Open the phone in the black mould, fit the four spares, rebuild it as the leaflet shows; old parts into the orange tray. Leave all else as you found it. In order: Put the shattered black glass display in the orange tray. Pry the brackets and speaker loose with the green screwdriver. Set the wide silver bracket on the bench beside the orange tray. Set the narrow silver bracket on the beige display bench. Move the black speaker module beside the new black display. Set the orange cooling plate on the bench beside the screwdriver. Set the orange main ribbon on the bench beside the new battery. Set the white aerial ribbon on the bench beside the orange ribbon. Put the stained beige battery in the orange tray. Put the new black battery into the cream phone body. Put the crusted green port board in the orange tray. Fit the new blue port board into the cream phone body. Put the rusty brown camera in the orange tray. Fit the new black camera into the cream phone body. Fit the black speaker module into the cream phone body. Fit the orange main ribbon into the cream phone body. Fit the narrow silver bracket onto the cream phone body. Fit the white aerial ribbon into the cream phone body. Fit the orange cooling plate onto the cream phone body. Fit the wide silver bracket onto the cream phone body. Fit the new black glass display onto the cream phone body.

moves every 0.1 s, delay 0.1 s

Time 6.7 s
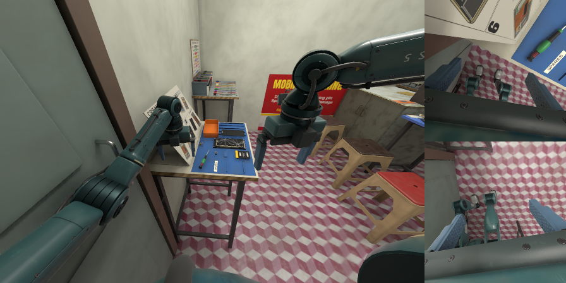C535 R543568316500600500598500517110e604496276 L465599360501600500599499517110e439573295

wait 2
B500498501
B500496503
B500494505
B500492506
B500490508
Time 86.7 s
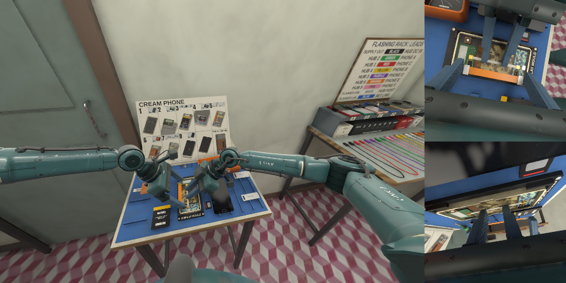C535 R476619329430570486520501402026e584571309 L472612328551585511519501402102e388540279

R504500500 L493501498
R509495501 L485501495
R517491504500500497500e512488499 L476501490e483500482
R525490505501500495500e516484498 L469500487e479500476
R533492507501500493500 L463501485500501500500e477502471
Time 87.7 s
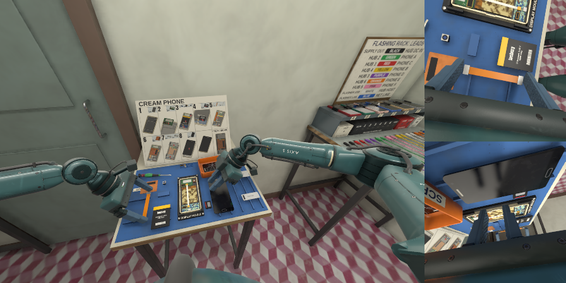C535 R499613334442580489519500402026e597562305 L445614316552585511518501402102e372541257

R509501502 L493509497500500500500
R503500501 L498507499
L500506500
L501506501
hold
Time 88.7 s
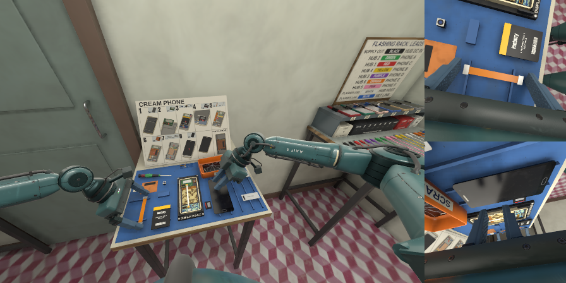C535 R502613335444582489520500402026e599560304 L442619316552585511518502402110e371544254

hold
L500496500
L500492500
L502489502499497501500
L506490505499492502500
L512493509497484505500
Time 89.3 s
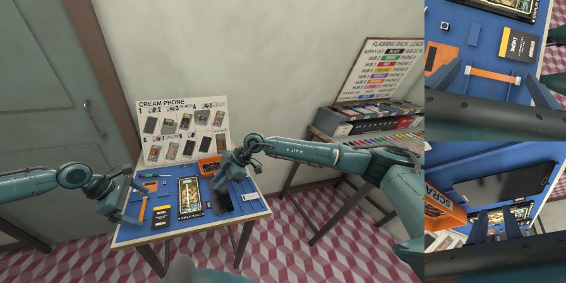C535 R502613335444582489520500402026e599560304 L443615316550586512522501402110e371543254

L517496513496476508500e514480525
L521497515495472509500
L522497515495470509500e523486534
L522499516493468509500e528494537
L523500517491467507500e534495539
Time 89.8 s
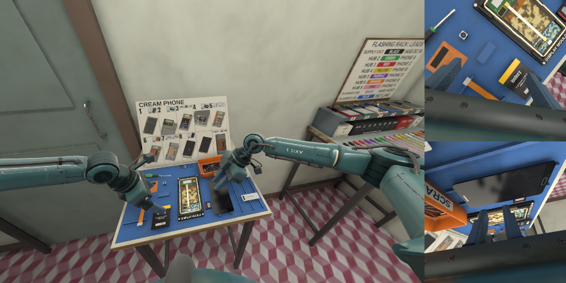C535 R502614335444582489520500402026e599560304 L453613323528593524564500423110e379535267

L524500517490466506500e539492538
L524501517490466506500e543494536
L524502517489467505500e544498532
L523503516489467503500e542503527
L522503515489469501500e536507521
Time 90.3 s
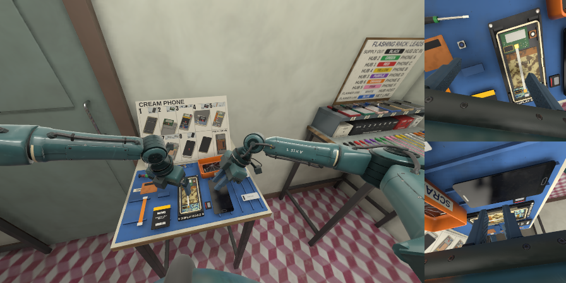C535 R502613335444582489520500402026e599560304 L466614332505599514597499475110e401532287

L520504514490472500500e531509516
L516504512492478500500e526509512
L512502508494484500500e519507508
L507501505497491500500
hold
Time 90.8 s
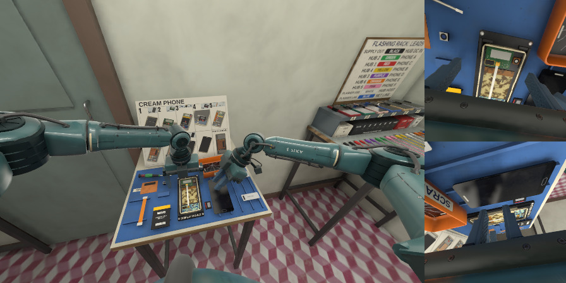C535 R502613335444582489520500402026e599560304 L475615338501600499598499518110e417536295

hold
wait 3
L499499500
hold
hold
hold
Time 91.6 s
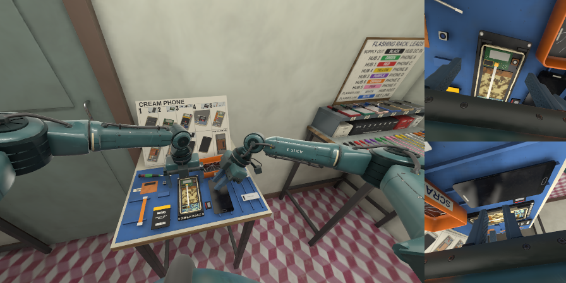C535 R502613335444582489520500402026e599560304 L475615339501600499598499518110e418536296

L500500500500499500460
L500500500500499500460
L500500500500500500460
L500501500501500500460
L500501500501500500460
L500501499500500500460
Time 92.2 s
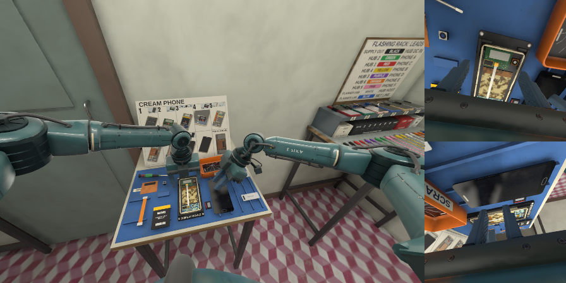C535 R502613335444582489520500402026e599560304 L475615339501600500598499519079e418536296

L500502500500500500460
L500502500500500500460
L500503500500500500465
L501503500
L501504500
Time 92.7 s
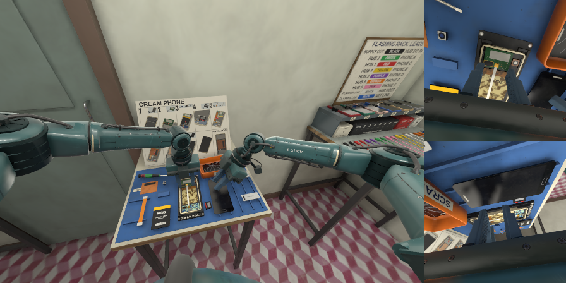C535 R502613335444582489520500402026e599560304 L475616339501600500598499519034e418537296

L500504500
L500504500
L500504500
L500504500
L500504500
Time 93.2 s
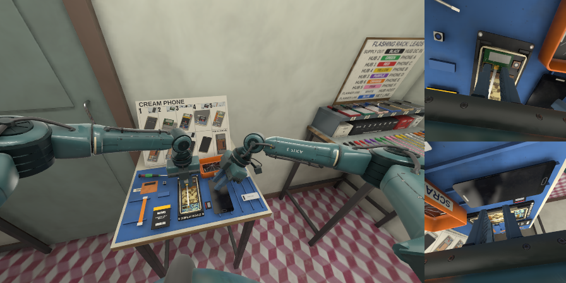C535 R502613335444582489520500402026e599560304 L475619339501600500598499519017e418538296

hold
hold
L500503500500500500489
hold
hold
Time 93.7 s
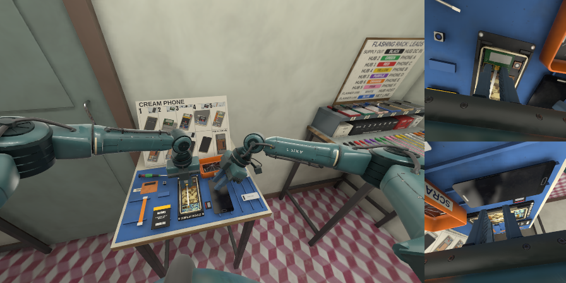C535 R502613335444582489520500402026e599560305 L475619339500600500598500519010e418538296

hold
hold
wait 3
L501503500502500500500
L501503500505500501500
L500503500507500502500
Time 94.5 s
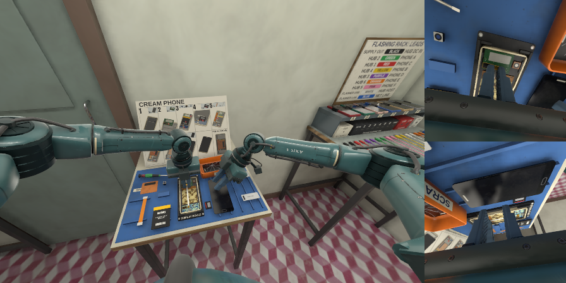C535 R502613335444582489520500402026e599560305 L475619339500600501598499519006e418538296

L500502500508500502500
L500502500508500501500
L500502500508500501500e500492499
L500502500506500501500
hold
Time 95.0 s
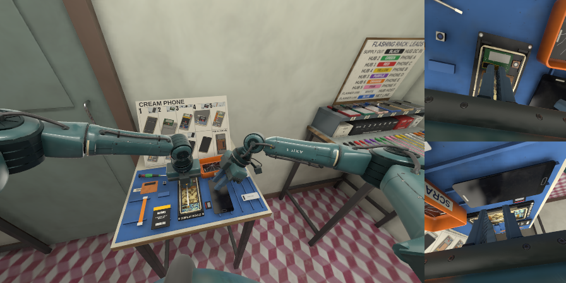C535 R502613335444582489520500402026e599560305 L475618339497599516598499519006e417534295

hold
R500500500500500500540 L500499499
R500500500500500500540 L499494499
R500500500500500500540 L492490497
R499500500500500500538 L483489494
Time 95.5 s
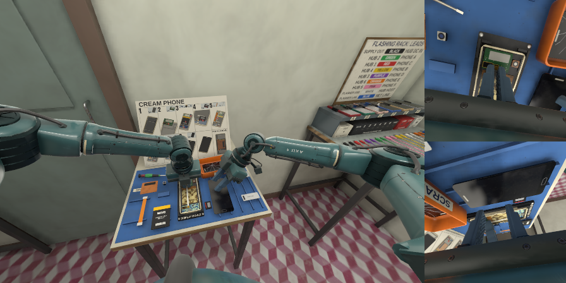C535 R502613334444582489520500402040e599560304 L475617338497598518598500519006e417532295

R493501499500500499500 L472492490
R485502497500500498500 L462494488e468491483
R476503495501500497500 L457497486499500500500e465492479
R470504494501500497500 L455498484e464495476
R467505493501500496500 L454501483e464498473
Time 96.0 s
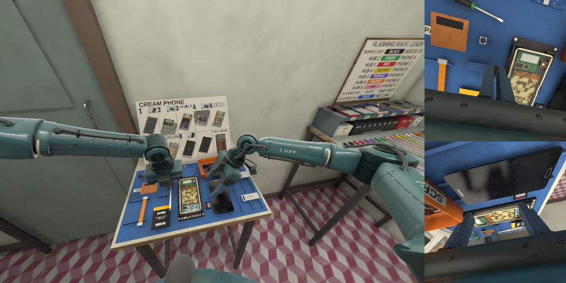C535 R496614333446583489520500402078e594561308 L458614333497598518598500519006e402528287

R468505493501500496500 L454503484499500500500e465500471
R474504494 L457504485e471502473
R482503497500500498500 L462505487
R491502499 L472507490e480510480
R497500499 L482509494e486515487
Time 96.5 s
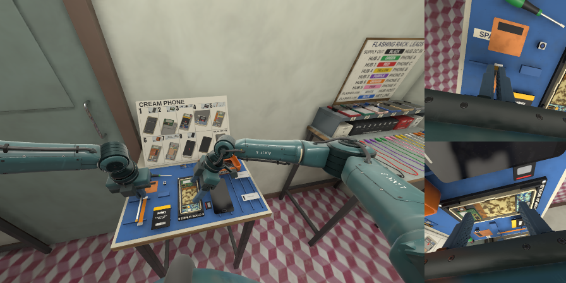C535 R481616330451587490520500402078e580561314 L435615325497598517598499519006e384529272

L492509498e494511495
L498507499e499506500
L500506500
L500506500
hold
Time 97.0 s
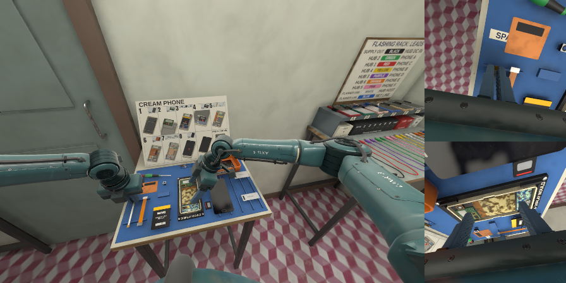C535 R481616330451587490520500402078e579561314 L430619323497598517598500519006e380534269

hold
hold
R500504500 L500500500499500500511
R501508500501500500500
R500508500 L500496500
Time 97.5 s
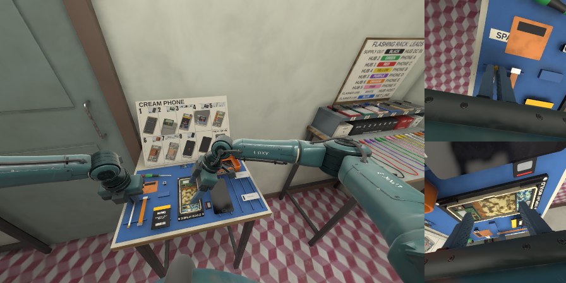C535 R481617330451587490520500402078e579561314 L430620323497599516598500519012e381534269

R500505500 L501492500
R500504500 L502490500501501500500
R500503500 L503490499502503500500
R500502500 L505492498503507500500
L509496497503512500500
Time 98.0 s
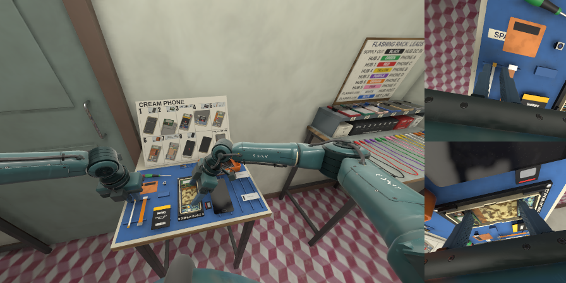C535 R481620330451587491520501402078e579563314 L431616323497598518599500517017e380532268

L511498496504515500500
L513498496505516499500
L513498496505517499500
L513498496505517500500e498498497
L513498495505517500500e500496498
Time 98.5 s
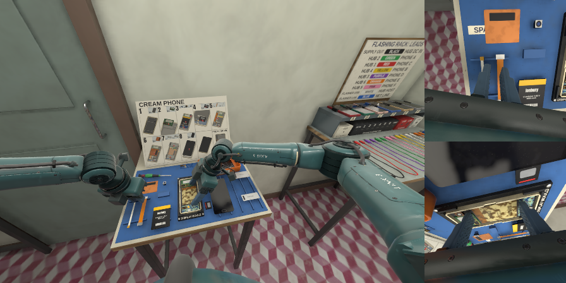C535 R481620330451587491520501402078e579563314 L437614321504597526599499490017e379533266

L513498495505517500500
L513498496505517499500
L512499496504516498500
L512500495504516497500
L513500495504517497500
